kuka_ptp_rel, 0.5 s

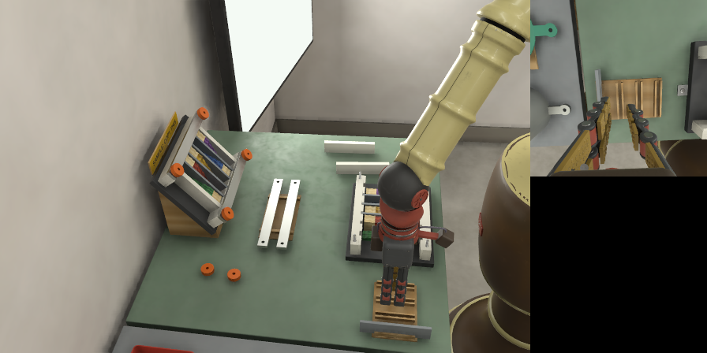R joints -43 10 34 96 -1 39 43, 415 353 100, 0 -1 -100, 0 -100 1, 24. Torso joints 186. Base. Camera 451 1081 1022, 20 -73 -65, -98 -19 -8

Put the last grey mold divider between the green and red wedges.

PTP_REL {A1 -1.89, A2 2.77, A3 -0.26, A4 -2.78, A5 0.06, A6 0.19, A7 1.85}
